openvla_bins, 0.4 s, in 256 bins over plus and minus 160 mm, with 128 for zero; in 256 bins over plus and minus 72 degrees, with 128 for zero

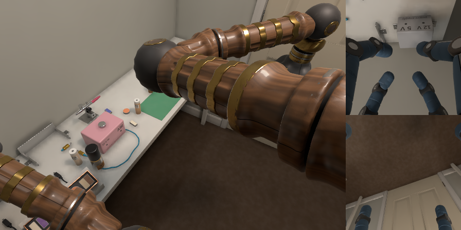R 347 -38 721, -5 68 73, 14 -72 68, 195, tips 0 -110 179, 109 0 179, 0 109 179, -109 0 179. L -527 151 594, -37 40 84, 9 91 -40, 60, tips 0 42 178, 37 0 177, 0 -37 177, -37 0 177. Base. Camera 1548, 3 -69 -72

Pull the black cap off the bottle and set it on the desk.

128 128 128 128 128 128 255 128 128 128 128 128 128 128 128 128 128 128 128 129 128 128 128 128 128 83 128 134 131 141 128 133 128 115 133 115 128 133 130 94 133
